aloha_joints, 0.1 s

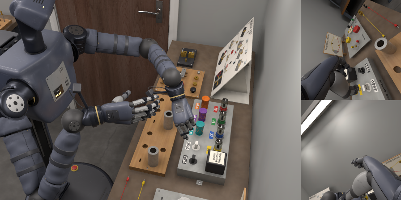R joints 38 30 -10 136 -138 61 -90, 498 -91 385, 33 93 -14, 92 -28 29, 96, tips 15 -12 123, 21 106 124, 4 106 125, -13 107 122, -28 104 102. L joints 73 31 -69 92 67 -61 -21, 625 55 117, 36 12 -92, -31 95 0, 28, tips 15 -17 124, 15 -76 126, 6 -44 73, -10 -40 63, -21 -39 58. Torso joints 709. Base. Camera 790 -815 1072, -25 70 -67, 94 34 0
[1.282, 0.542, -1.210, 1.607, 1.162, -1.061, -0.367, 0.29, 0.015, -0.017, 0.124, 0.015, -0.076, 0.126, 0.006, -0.044, 0.073, -0.010, -0.040, 0.063, -0.021, -0.039, 0.058, 0.656, 0.525, -0.181, 2.375, -2.400, 1.064, -1.579, 1.00, 0.015, -0.012, 0.123, 0.021, 0.106, 0.124, 0.004, 0.106, 0.125, -0.013, 0.107, 0.122, -0.028, 0.104, 0.102, 0.709, 0.000, 0.000, 0.000]

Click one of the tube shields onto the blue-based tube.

[1.282, 0.528, -1.229, 1.695, 1.027, -1.110, -0.154, 0.29, 0.015, -0.016, 0.124, 0.015, -0.076, 0.126, 0.006, -0.043, 0.074, -0.010, -0.041, 0.065, -0.021, -0.039, 0.059, 0.656, 0.525, -0.182, 2.375, -2.402, 1.064, -1.579, 1.00, 0.015, -0.012, 0.123, 0.021, 0.106, 0.124, 0.004, 0.106, 0.125, -0.013, 0.107, 0.122, -0.028, 0.104, 0.102, 0.709, 0.000, 0.000, 0.000]
